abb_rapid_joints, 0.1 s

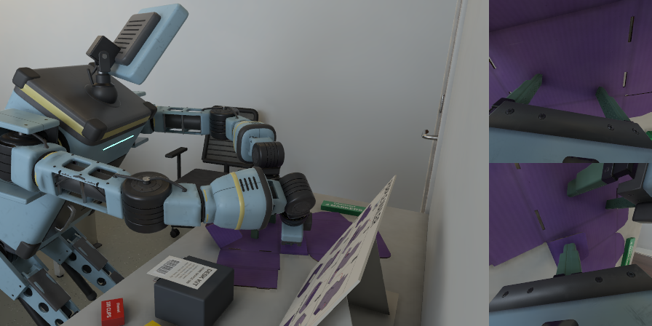R joints 114 15 -75 45 -72 79 -160, 675 -66 30, -6 58 -82, -9 81 58, 0. L joints 125 8 -96 68 94 -85 43, 595 23 15, 0 0 -100, 28 96 0, 104. Torso joints 310. Base. Camera 733 -1003 510, -18 94 -29, 98 20 4
T_ROB_R: MoveAbsJ [113.8,14.8,-75.4,45.2,-72.2,78.5,-159.9], vmax, fine, tool0;
T_ROB_R: g_MoveTo 0.0;
T_ROB_L: MoveAbsJ [124.6,8.2,-96.2,67.6,93.6,-85.0,42.6], vmax, fine, tool0;
T_ROB_L: g_MoveTo 103.8;
Set_torso [310.1];
Set_base [0.0,0.0,0.0];

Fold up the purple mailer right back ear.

T_ROB_R: MoveAbsJ [112.8,13.7,-75.6,44.0,-72.6,77.5,-160.7], vmax, fine, tool0;
T_ROB_L: MoveAbsJ [124.0,7.9,-96.6,67.1,93.4,-84.7,42.0], vmax, fine, tool0;
T_ROB_L: g_MoveTo 104.0;
Set_base [0.1,-0.1,0.0];
